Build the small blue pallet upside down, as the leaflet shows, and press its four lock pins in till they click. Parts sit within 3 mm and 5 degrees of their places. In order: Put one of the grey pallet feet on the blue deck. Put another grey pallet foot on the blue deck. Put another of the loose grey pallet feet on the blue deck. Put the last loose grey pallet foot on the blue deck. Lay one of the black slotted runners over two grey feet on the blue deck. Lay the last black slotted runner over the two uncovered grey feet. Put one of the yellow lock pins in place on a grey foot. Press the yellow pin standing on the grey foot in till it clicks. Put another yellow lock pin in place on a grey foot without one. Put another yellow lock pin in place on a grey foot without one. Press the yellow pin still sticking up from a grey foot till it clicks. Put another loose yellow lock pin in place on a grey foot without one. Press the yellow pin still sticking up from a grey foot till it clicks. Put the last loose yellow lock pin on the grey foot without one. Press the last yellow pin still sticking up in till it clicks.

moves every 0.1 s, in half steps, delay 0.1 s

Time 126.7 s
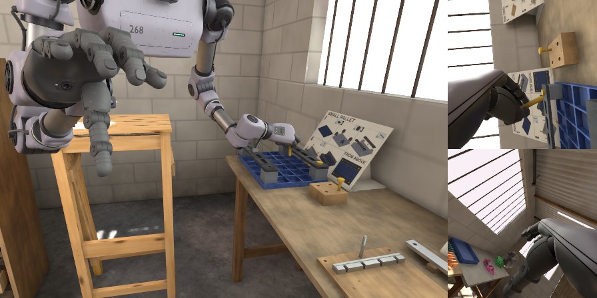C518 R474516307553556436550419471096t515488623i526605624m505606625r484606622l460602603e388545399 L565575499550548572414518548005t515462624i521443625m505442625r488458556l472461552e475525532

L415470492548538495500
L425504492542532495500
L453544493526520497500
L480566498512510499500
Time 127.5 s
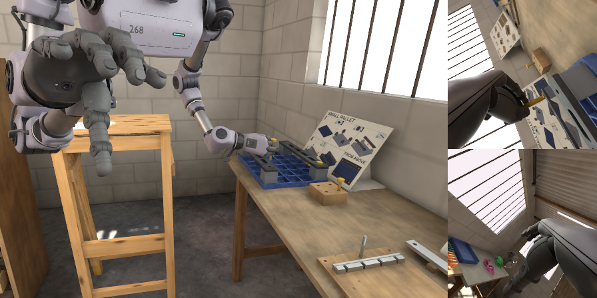C518 R474516307553556436550419471096t515488623i526605624m505606625r484606622l460602603e388545399 L548583497570522568431500572005t515462624i521443625m505442625r488458556l472461552e459520531

L500522500500500500500
L500512500
L498506500
hold
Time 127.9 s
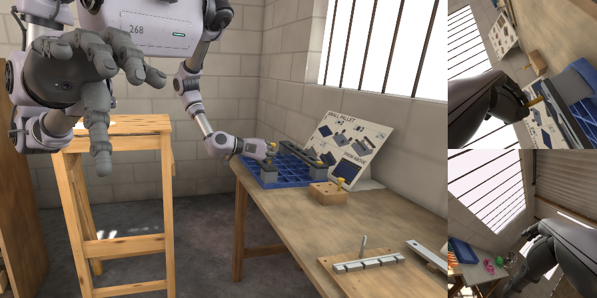C518 R474516307553556436550419471096t515488623i526605624m505606625r484606622l460602603e388545399 L548586497570522568431500572005t515462624i521443625m505442625r488458556l472461552e459522530

L500500500
hold
hold
L500504502503500494500
L498508504505500487500t503484495r500499500l500499499
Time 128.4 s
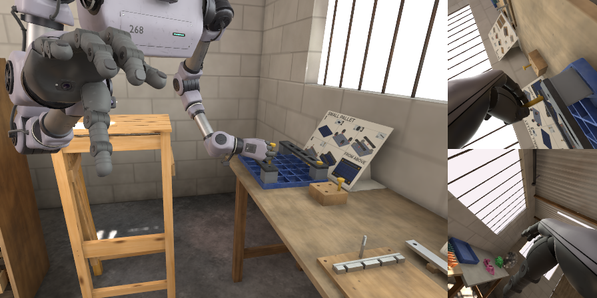C518 R474516307553556436550419471096t515488623i526605624m505606625r484606622l460602603e388545399 L548587497570522568431500572005t515462624i521443625m505442625r488458556l472461552e459522530

L498512502
L500514500
L500516500
L500518500
